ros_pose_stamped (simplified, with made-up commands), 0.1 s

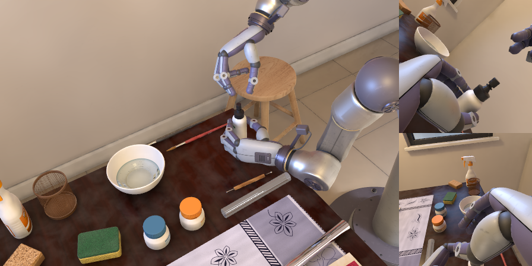R 582 195 234, -13 63 -77, 97 23 2, 25, tips 17 31 137, 24 73 138, 5 73 138, -11 30 88. L 589 181 105, 40 -91 -10, -92 -40 0, 29, tips 17 -26 136, 24 -72 138, 6 -72 138, -14 -72 134. Camera 531 990 901, 14 -69 -71, -99 -12 -7
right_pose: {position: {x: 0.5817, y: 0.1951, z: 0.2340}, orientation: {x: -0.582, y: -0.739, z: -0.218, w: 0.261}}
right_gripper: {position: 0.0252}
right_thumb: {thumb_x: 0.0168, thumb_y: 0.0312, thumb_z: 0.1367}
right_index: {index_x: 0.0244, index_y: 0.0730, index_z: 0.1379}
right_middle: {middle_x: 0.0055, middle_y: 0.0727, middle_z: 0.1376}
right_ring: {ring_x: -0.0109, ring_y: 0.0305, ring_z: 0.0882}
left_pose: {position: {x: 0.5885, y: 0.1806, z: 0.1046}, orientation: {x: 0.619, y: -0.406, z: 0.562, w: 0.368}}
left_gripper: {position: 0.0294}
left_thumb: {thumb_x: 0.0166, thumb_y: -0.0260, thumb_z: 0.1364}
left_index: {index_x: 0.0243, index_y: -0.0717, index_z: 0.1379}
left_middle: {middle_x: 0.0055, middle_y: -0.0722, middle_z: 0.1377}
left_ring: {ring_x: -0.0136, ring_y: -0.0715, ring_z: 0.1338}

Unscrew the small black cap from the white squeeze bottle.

right_pose: {position: {x: 0.5835, y: 0.1918, z: 0.2286}, orientation: {x: -0.595, y: -0.755, z: -0.177, w: 0.213}}
right_gripper: {position: 0.0130}
right_thumb: {thumb_x: 0.0168, thumb_y: 0.0302, thumb_z: 0.1367}
right_index: {index_x: 0.0244, index_y: 0.0720, index_z: 0.1379}
right_middle: {middle_x: 0.0055, middle_y: 0.0727, middle_z: 0.1386}
right_ring: {ring_x: -0.0109, ring_y: 0.0315, ring_z: 0.0882}
left_pose: {position: {x: 0.5886, y: 0.1806, z: 0.1047}, orientation: {x: 0.619, y: -0.406, z: 0.562, w: 0.368}}
left_gripper: {position: 0.0144}
left_thumb: {thumb_x: 0.0167, thumb_y: -0.0582, thumb_z: 0.1254}
left_index: {index_x: 0.0223, index_y: -0.0520, index_z: 0.1309}
left_middle: {middle_x: 0.0055, middle_y: -0.0633, middle_z: 0.1345}
left_ring: {ring_x: -0.0126, ring_y: -0.0639, ring_z: 0.1311}
